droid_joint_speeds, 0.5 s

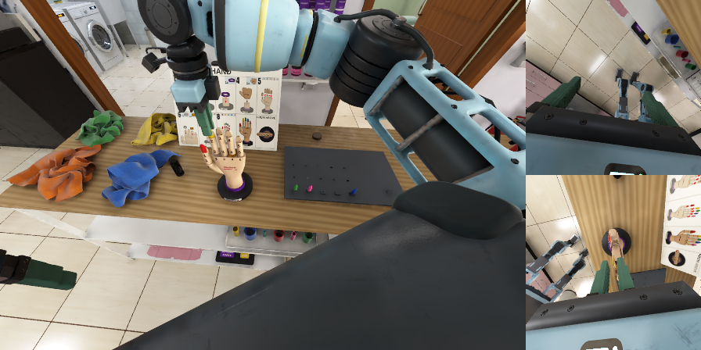R joints 127 14 -87 73 99 -99 -3, 559 -55 1055, 0 -1 -100, 89 -45 0, 15. L joints 125 66 -78 139 -72 101 -105, 327 263 1033, 0 0 -100, 0 -100 0, 110. Torso joints 413. Base. Head -24 51. Camera 180 -31 1313, 57 -26 -78, -41 -91 0

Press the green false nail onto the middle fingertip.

[0.12, 0.20, 0.02, 0.19, 0.13, -0.08, 0.02, 0.86, 0.01, -0.01, 0.00, 0.00, 0.00, 0.00, 0.01, 0.00, -0.001, 0.000, 0.000, 0.000, 0.00, 0.00]
